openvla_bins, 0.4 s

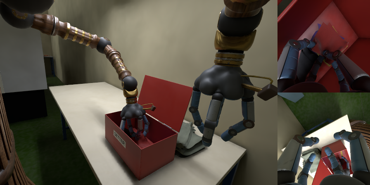R 204 105 392, -7 96 28, -81 -22 54, 33, tips 0 -35 179, 58 0 179, 0 17 179, -57 0 179. L -14 235 736, 12 99 4, 57 -4 -82, 0, tips 0 8 180, 52 0 179, -2 -11 179, -52 0 179. Base. Camera 496, 6 -96 -28

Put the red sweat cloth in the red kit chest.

128 128 128 128 128 128 42 128 128 128 128 128 128 128 128 128 128 128 128 128 128 128 128 128 128 15 128 153 141 128 128 128 128 98 148 128 128 128 128 128 128
